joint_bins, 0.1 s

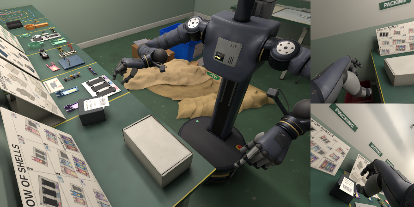R joints 47 48 -50 129 -11 -92 70, 582 -263 184, 66 -26 -71, 65 -28 71, 17, tips 15 25 124, 15 69 125, 7 44 74, -10 40 66, -21 39 60. L joints 54 82 -50 117 63 -39 60, 559 319 171, 34 -42 -84, -94 -17 -29, 48, tips 15 -3 125, 15 -90 125, 6 -44 74, -10 -41 66, -22 -40 59. Torso joints 590. Base. Camera 962 373 670, -52 -54 -66, -71 70 -2

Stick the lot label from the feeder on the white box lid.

128 128 127 128 123 126 128 45 128 128 128 128 128 128 128 128 128 128 128 128 128 128 128 128 130 128 127 132 129 124 129 128 128 128 128 128 128 128 128 128 128 128 128 128 128 128 128 128 128 128
